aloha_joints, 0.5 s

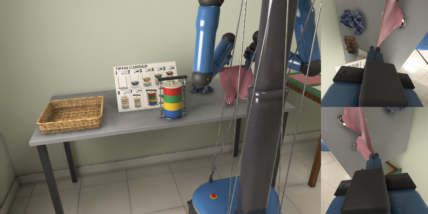R joints -28 -28 146 -13 -94 -64, 324 -142 252, 46 -1 -89, 89 -1 46, 3. L joints -50 -17 139 -21 -102 -48, 326 44 252, 47 -1 -88, -88 1 -47, 6. Torso joints 806. Base. Camera -1108 702 715, 89 -17 -42, -21 -98 -4
[-0.877, -0.289, 2.420, -0.371, -1.783, -0.846, 0.06, -0.495, -0.490, 2.552, -0.232, -1.632, -1.124, 0.04, 0.806, 0.000, 0.000, 0.000]

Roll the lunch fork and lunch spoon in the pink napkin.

[-0.825, -0.051, 2.259, -0.369, -1.836, -0.922, 0.04, -0.137, -0.326, 2.501, -0.067, -1.685, -1.439, 0.06, 0.806, 0.000, 0.000, 0.000]
